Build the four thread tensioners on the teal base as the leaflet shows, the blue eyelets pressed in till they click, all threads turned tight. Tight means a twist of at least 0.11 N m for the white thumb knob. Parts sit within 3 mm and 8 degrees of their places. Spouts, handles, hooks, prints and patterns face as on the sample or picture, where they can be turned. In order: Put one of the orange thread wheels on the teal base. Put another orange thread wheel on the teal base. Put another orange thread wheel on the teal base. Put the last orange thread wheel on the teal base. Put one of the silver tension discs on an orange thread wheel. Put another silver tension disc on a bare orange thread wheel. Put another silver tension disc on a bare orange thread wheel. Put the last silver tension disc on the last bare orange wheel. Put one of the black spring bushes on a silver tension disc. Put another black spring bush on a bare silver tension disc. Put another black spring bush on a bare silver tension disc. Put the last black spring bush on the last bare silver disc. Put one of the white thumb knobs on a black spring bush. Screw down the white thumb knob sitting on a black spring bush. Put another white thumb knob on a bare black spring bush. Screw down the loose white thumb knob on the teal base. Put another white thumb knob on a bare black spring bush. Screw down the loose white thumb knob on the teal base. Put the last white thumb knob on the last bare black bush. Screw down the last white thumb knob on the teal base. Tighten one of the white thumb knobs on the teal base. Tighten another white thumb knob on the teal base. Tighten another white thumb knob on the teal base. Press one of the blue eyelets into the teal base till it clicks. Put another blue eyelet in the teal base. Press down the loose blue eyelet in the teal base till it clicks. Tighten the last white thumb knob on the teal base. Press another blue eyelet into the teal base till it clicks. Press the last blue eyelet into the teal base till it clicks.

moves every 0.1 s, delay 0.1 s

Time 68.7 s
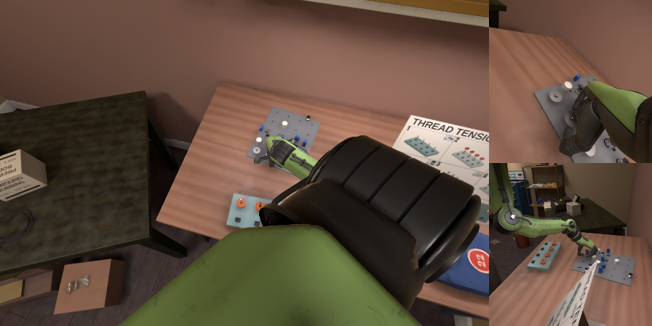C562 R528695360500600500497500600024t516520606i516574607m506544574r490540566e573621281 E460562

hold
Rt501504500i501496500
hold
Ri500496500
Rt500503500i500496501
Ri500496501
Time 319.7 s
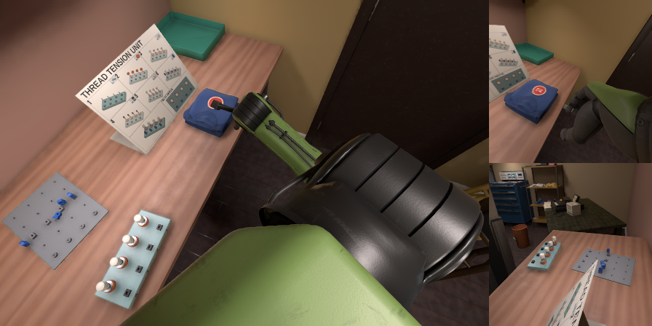C562 R498643363472595510535500594033t515523624i523571625m506571625r490540566e559624294 E460562

B463500500
B475500500
B489500500
B498500504
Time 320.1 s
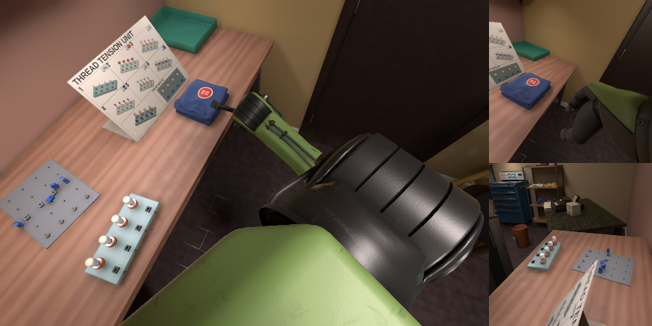C562 R498642363472595510535500594033t515523624i523571625m506571625r490540566e559624294 E460562

B501500512
B501500522
R499499499 B500500531
R499499498500499500500 B500500540
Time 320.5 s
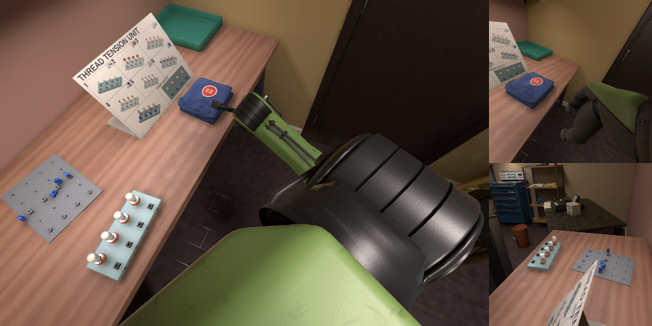C562 R498643363472596510535500594033t515523624i523571625m506571625r490540566e558624294 E460562

B500500548
B500500555
R499500501 B500500561
B500500567
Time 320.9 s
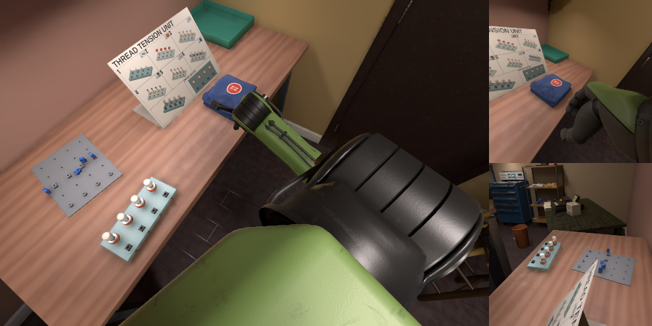C562 R498643363472596510534500594033t515523624i523571625m506571625r490540566e559624293 E460562

B500500572
B500500576
R499500500 B500500579
B500500580
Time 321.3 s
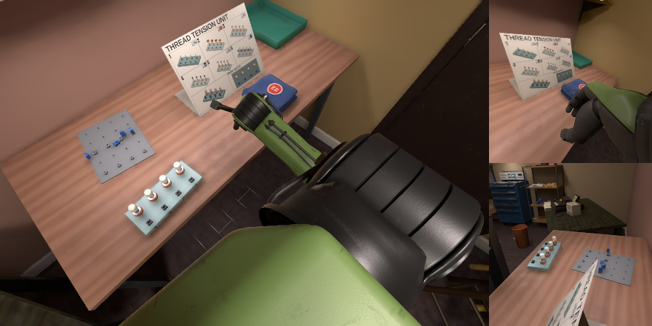C562 R498643363472596510534500594033t515523624i523571625m506571625r490540566e557624295 E460562

B500500581
B500500581
B500500579
B500500576
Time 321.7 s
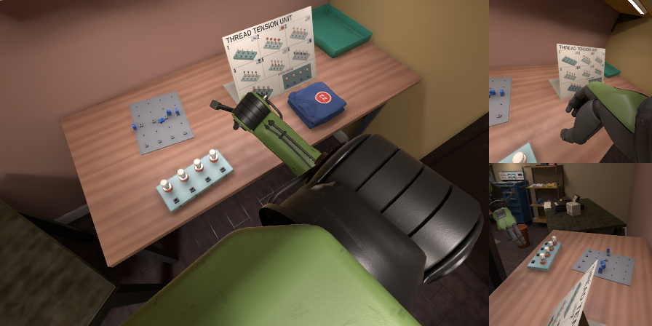C562 R498643363472596510534500594033t515523624i523571625m506571625r490540566e557624295 E460562

B500500572
B500500567
B500500562
B500500555
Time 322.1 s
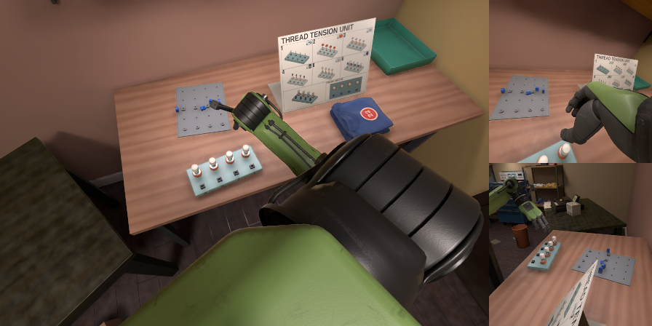C562 R498643363472596510534500594033t515523624i523571625m506571625r490540566e557624294 E460562

B500500548
R501500500 B500500540
B500500532
B500500522
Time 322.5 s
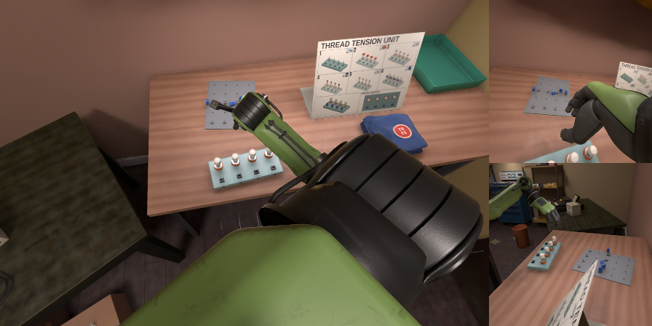C562 R498643363472596510534500594033t515523624i523571625m506571625r490540566e559624293 E460562

R501500499 B500500513
hold
hold
hold
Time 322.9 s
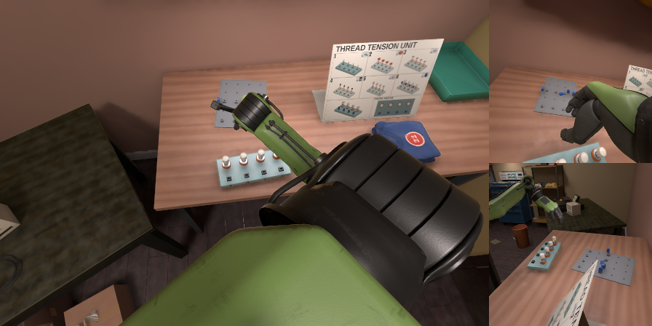C562 R498643363472596510534500594033t515523624i523571625m506571625r490540566e560624293 E460562

hold
hold
R500501500500500500500
R500505500e500505500
R500512500e500513500
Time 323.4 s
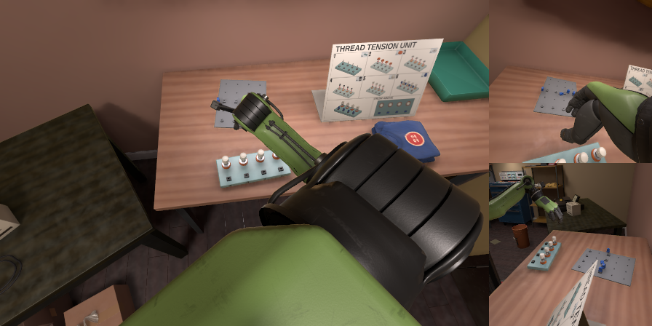C562 R498643363472596510534500594033t515523624i523571625m506571625r490540566e559624293 E460562

R500520500e500519500
R500525500e501522498
R499526500e500523498
R499524499e500523499
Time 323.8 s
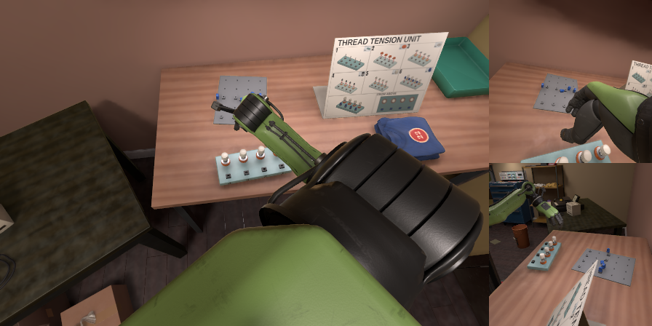C562 R499644363472596510534500594033t515523624i523571625m506571625r490540566e560625293 E460562

R499522499e500522500
R500522500e500522500
R500523500e500522500
R500522500e500522500
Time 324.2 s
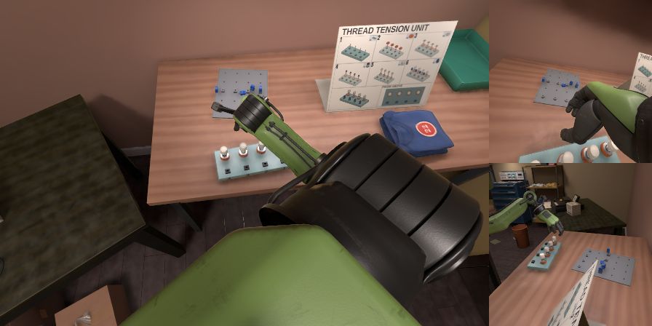C562 R498644363472596510534500594033t515523624i523571625m506571625r490540566e560624293 E460562

R499517500e499521502
R499510500e498515503
hold
hold
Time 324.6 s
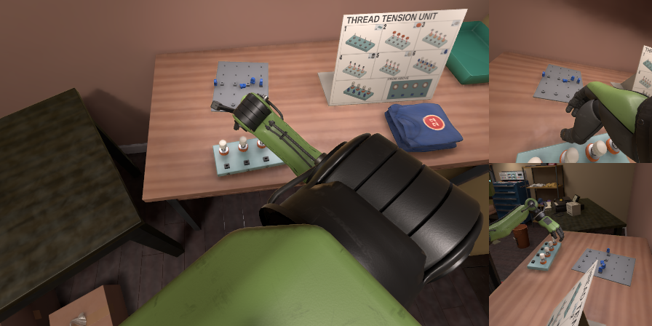C562 R498643363472596510534500594033t515523624i523571625m506571625r490540566e559624293 E460562

hold
hold
hold
Rt500497501i500504501m500497499
Rt500487502i498515502m499484488
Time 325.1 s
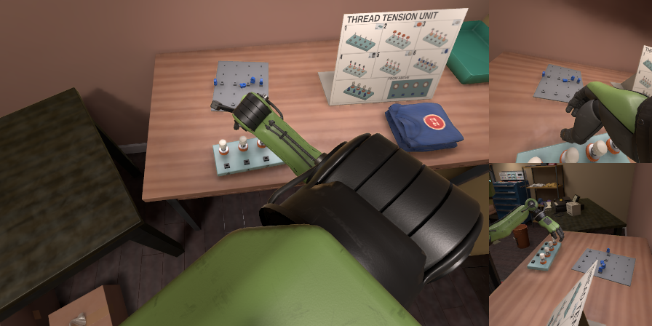C562 R498643363472596510534500594034t515522625i523572626m506570625r490540566e559624293 E460562

Rt500475501i496526501m499477472
Rt500471498i495528498m500478457
Rt501478496i494518496m501491466
Rt500489497m501498484
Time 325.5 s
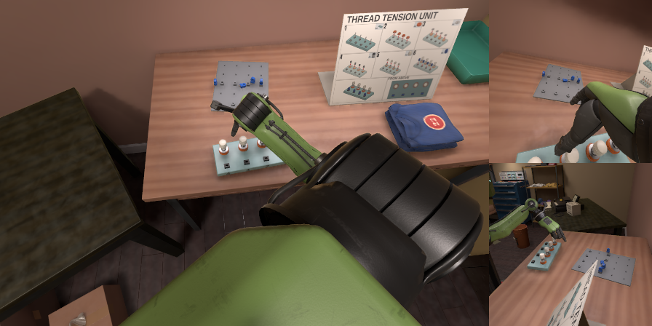C562 R498643363472596510534500594065t515492624i518602625m506544582r490540566e559624293 E460562

Rm500499494
Rm500499496
Rt500499500
hold
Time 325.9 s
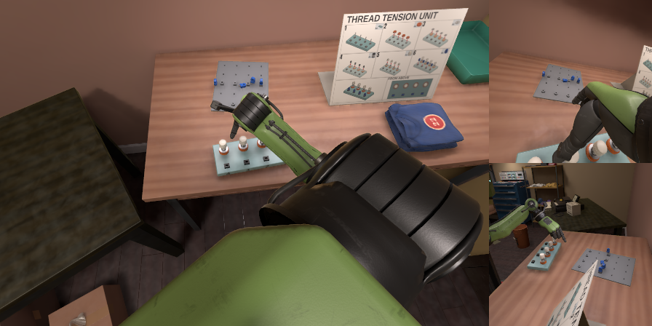C562 R498643363472596510534500594070t515488623i516602625m506544575r490540566e559624293 E460562

Rt500509501i499496500
R501500504500501500500t500512501i499488500
R502501509500503500500t500513501
R504503517500505500500t500513500i500493499
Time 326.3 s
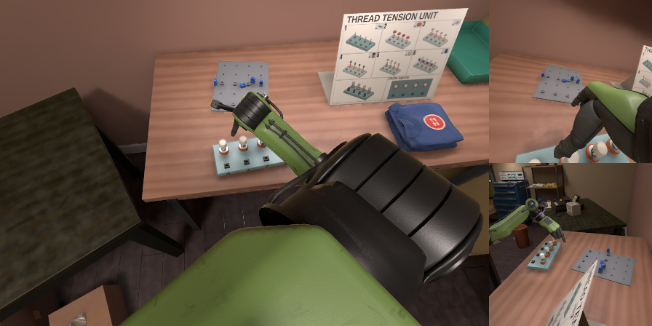C562 R499643365473596511536500593053t515499624i515590626m506544575r490540566e559624294 E460562

R506504524500507500500t500513500i500491499
R507504528500508500500t500512500i500488500
R507504529500507500500t500512500i500488500
R507504530500507500500t500510500i500488500
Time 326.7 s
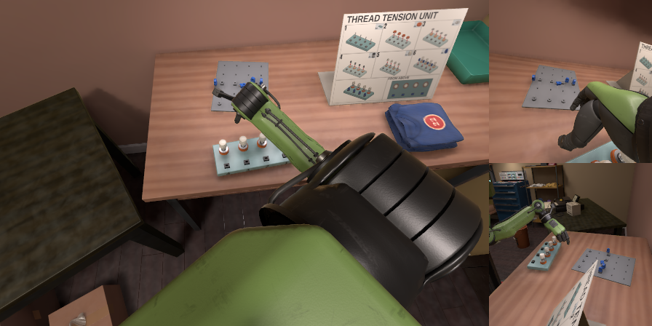C562 R501645376474596513545500589032t515514624i515578625m506544575r490540566e556622300 E460562

R507504530500507500500t500509500i500489500
R507504529501506500500t500508500i500495500
R508504529501505500500t500502500i500496500
R508504529500505500500t500503500
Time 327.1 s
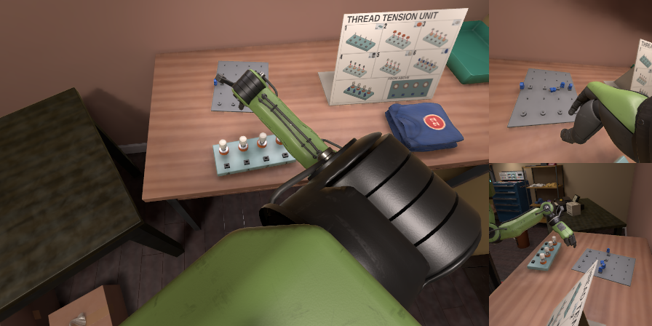C562 R504647388475596515553500585018t515524624i515570625m506543574r490540566e553620306 E460562

R508503530500504500500i500496499m500500499
R507503530501503500500t501508498i501491498m500500498r500501498
R508504529501503500500t500503499i500497499m500501500r500501500
R508504529500503500500t501507499i501493499m500500499r500500498
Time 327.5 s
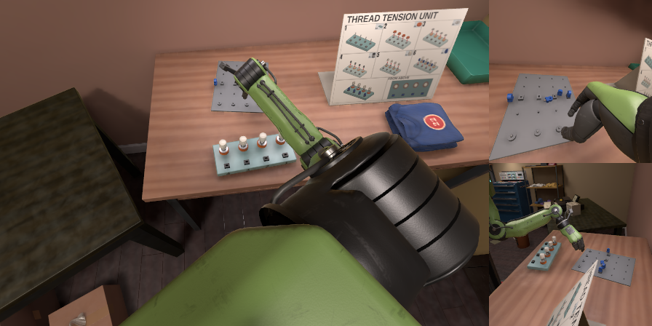C562 R507649401476596517558500582010t515528624i516563624m506543573r490541565e549617312 E460562

R508503529500502500500t499497501i499504501m500500501r500500501
R508503529500502500500
R508504529r500500501
R508504530t500498500
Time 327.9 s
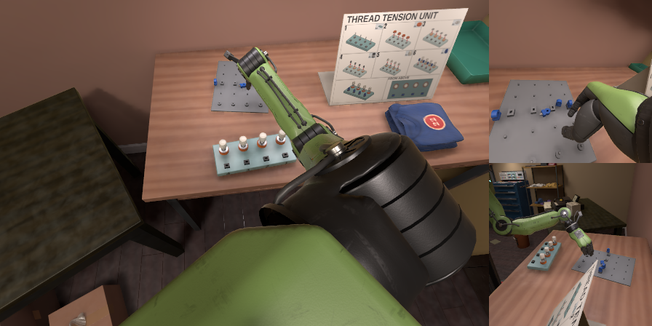C562 R511651416476596517560501580013t515527624i515566625m506544574r490541566e542611321 E460562

R508504528
R507505524501499500500
R505506519501498500500
R504506511
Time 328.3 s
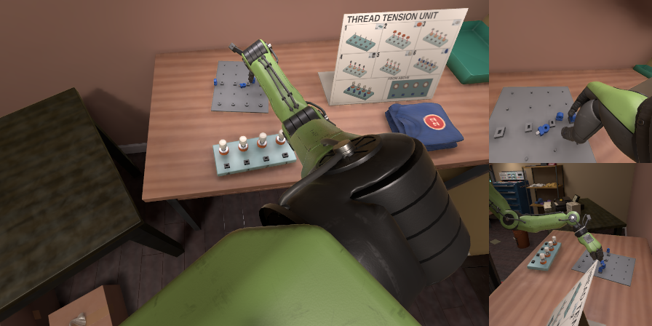C562 R513653425476596517559500580014t515526624i515566625m506544574r490541566e538607327 E460562

R502505504500499500500
R501503501
R501501500
hold
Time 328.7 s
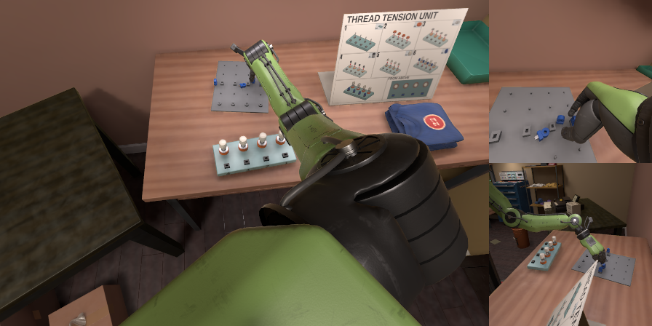C562 R514655428476596517558500581014t515526624i515566625m506544574r490541566e535605329 E460562

hold
R500504508500498500500
R500509516500496500500
R498512513500496500500
R498512505501496500500
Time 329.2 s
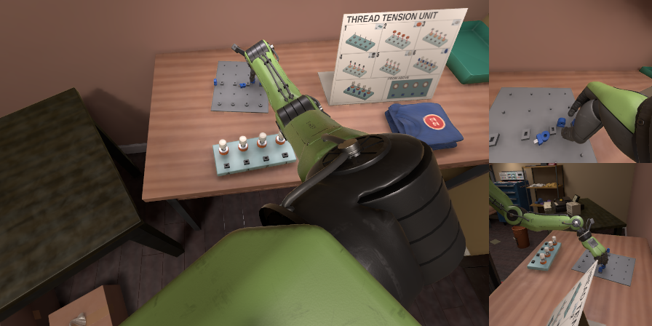C562 R514657431476596516556500583014t515526624i515566625m506544574r490541566e532601332 E460562

R498509501501497500500
R498506500500498500500
R498505500
R499504500500499500500
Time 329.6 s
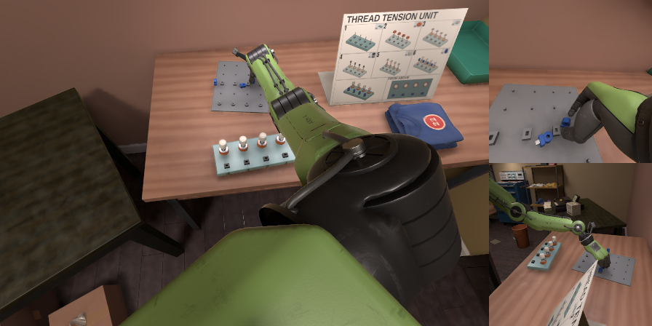C562 R513661433475596516552500585014t515526624i515566625m506544574r490541566e529599334 E460562

R500501501
hold
hold
hold
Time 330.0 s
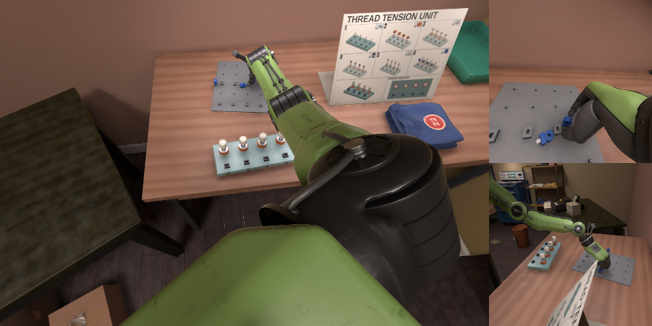C562 R512663433475596515552500586014t515526624i515566625m506544574r490541566e529598334 E460562

Rt500505500i500496500
hold
Ri500496500
Rt500504500i500496500
Ri500496500
